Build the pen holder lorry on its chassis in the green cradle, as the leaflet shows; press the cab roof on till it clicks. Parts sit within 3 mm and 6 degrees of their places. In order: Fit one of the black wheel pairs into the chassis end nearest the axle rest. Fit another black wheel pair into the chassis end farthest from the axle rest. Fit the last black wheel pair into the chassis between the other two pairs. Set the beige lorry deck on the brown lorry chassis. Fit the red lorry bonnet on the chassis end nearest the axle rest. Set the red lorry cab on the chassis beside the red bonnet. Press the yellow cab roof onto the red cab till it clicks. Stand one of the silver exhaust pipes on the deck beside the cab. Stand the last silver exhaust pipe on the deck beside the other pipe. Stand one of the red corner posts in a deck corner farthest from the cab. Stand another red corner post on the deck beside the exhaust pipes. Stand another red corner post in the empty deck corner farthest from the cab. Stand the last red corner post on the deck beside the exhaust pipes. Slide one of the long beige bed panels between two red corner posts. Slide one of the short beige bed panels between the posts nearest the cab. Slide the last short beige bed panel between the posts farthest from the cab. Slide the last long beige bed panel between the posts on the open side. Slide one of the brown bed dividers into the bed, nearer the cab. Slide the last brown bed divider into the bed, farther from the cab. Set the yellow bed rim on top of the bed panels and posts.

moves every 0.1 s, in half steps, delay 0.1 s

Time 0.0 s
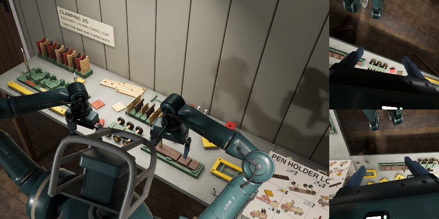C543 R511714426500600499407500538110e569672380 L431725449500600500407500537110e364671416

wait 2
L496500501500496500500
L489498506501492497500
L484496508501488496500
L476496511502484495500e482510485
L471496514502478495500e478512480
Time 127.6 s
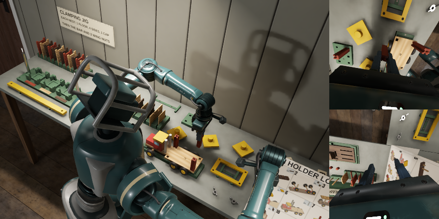C543 R588738397500600500519500598056e552709337 L549763480501600500447500415017e491702526

L503520458
L502514484
hold
hold
hold
hold
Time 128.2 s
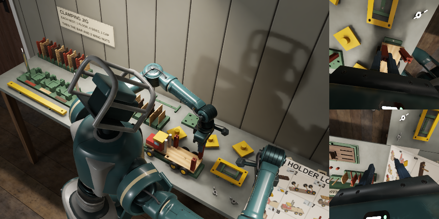C543 R588738397500600500519500598056e552709337 L549766472501600499447500415017e494703523

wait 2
L499504502
L500506503502500501500
L502508501
L500510500
L500510500
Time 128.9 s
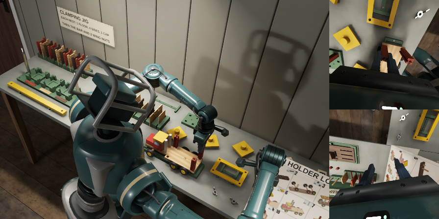C543 R588738397500600500519500598056e552709337 L549768472500600500447500415017e494704523

L500508500
L500506500
hold
hold
hold
L500504500
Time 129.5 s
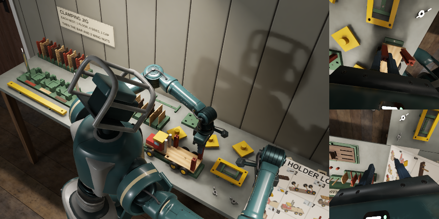C543 R588738397500600500519500598056e552709337 L549769472500600500447500415017e494705523

L500510500
hold
L500504500500500500510
L500504500500500500509
hold
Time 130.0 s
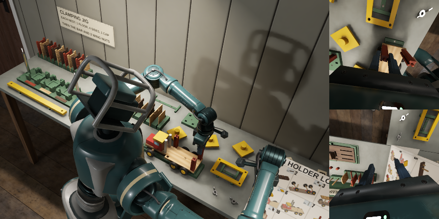C543 R588738397500600500519500598056e552709337 L549771472500600500447500415026e494705523

hold
L500496500
L500480500
L500460500
L501446506
L502446518
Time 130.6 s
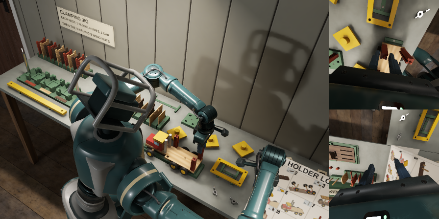C543 R588738397500600500519500598056e552709337 L549765472500600500447500415026e493702523

L504464552
L509484587
L512494607
L511498611e466502540
L510500610
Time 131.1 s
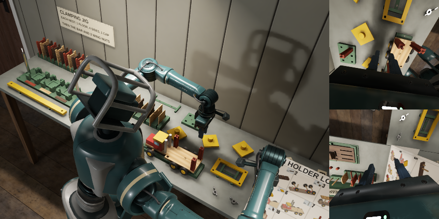C543 R588738397500600500519500598056e552709337 L551758492500600500447500415026e486701532

L512500610
L512502610
L511504609
L509520597
L508540582
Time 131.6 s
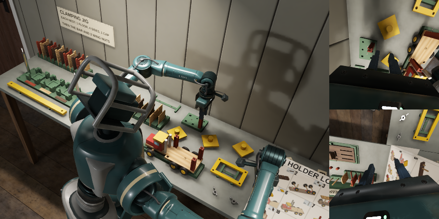C543 R588738397500600500519500598056e552709337 L554759521500600500447500415026e481704539

L506550546
L504546515
L500530500
hold
hold
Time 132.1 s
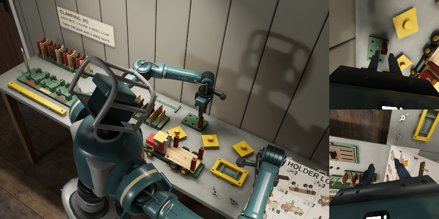C543 R588738397500600500519500598056e552709337 L555769530500600500447500415026e481709540

hold
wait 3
L500512500
L500524500
L499530502
L500530500
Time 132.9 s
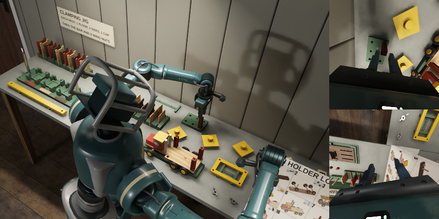C543 R588738397500600500519500598056e552709337 L555773530500600500447500415026e481711540

L500530500
L500526500
L502516501
L500506500
hold
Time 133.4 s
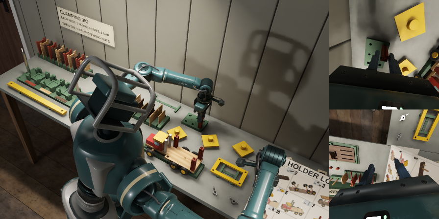C543 R588738397500600500519500598056e552709337 L555778530500600500447500415026e481714540

L500498500500500500483
hold
L500500500
hold
L500496500
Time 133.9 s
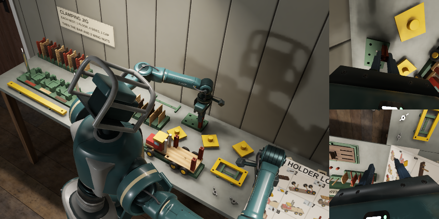C543 R588738397500600500519500598056e552709337 L555778530500600500447500415017e481714540

L500478500
L500452500
L500424500
L498404499
L494394491
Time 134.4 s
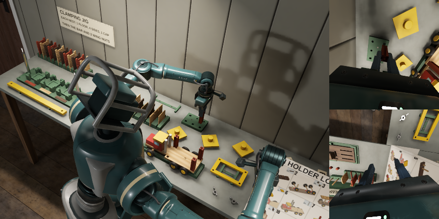C543 R588738397500600500519500598056e552709337 L555763530500600500447500415017e480707540

L487396481e491444491
L469414461e477448501
L453436439
L440464425
L434486416
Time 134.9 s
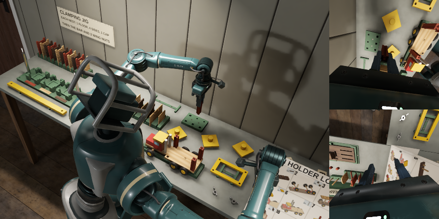C543 R588738397500600500519500598056e552709337 L546743518501600500447501415017e474695541

L432498412497500500500
L434500411
L434502411e487482501
L434504411e491478496
L432504412
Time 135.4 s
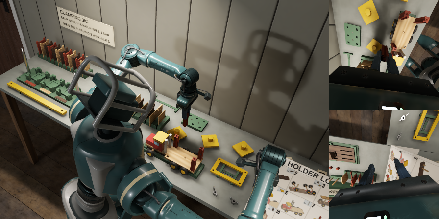C543 R588738397500600500519500598056e552709337 L527742494501600500447500415017e469690542

L434508413
L439526417
L446550427
L467576454
L487592481
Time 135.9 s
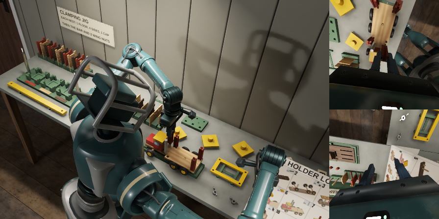C543 R588738397500600500519500598056e552709337 L513752475501600500447500415017e473690539

L496582495
L498558499e512520501
L500530500
hold
hold
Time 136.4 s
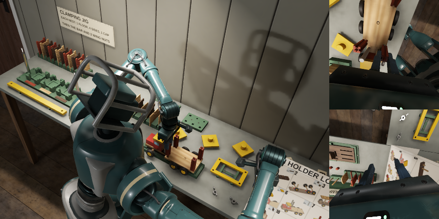C543 R588738397500600500519500598056e552709337 L512766474500600499447499415017e476695539

hold
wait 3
L502504501502498501500
L502508501502496501500
L500510500500496503500
L500510500
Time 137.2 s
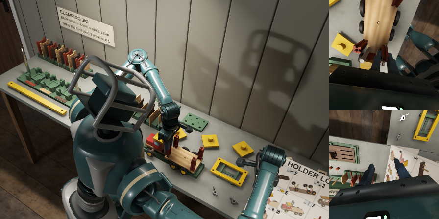C543 R588738397500600500519500598056e552709337 L512767474500600500448500414017e477696539

L500510500500500500500
L500508500
L500506500
hold
hold
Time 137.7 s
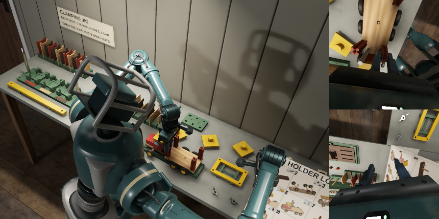C543 R588738397500600500519500598056e552709337 L512769474499600500448499414017e478697539

hold
L500504500
L500510500
hold
L500502500500500500510
L500502500500500500509
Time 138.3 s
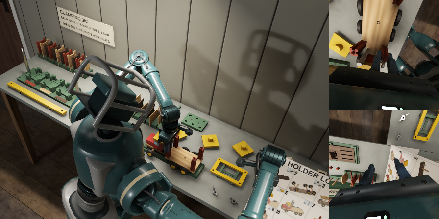C543 R588738397500600500519500598056e552709337 L512770474499600500449500414017e478697539

hold
hold
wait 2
L500496500
L500480500
L500460500
